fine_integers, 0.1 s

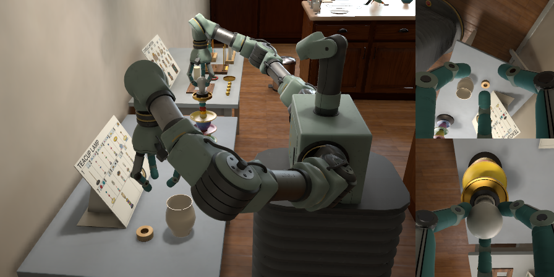R 440 -584 1129, 0 0 -100, 85 -53 0, 39, tips 0 -27 147, 24 13 146, -24 14 146. L 438 273 1199, 0 0 -100, 57 82 0, 41, tips 0 28 146, 25 -15 146, -25 -15 146. Base. Camera 228 1015 1704, 11 -88 -47, -99 -11 -3
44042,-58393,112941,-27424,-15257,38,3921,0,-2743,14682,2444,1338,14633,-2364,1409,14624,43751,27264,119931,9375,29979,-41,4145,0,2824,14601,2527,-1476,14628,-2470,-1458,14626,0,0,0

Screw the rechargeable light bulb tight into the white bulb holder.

44012,-58395,113053,-26355,-17164,4,4108,0,-2894,14681,2604,1447,14635,-2514,1517,14626,43718,27301,119927,9377,29980,-54,4133,0,2803,14593,2532,-1489,14623,-2484,-1483,14618,0,12,-5
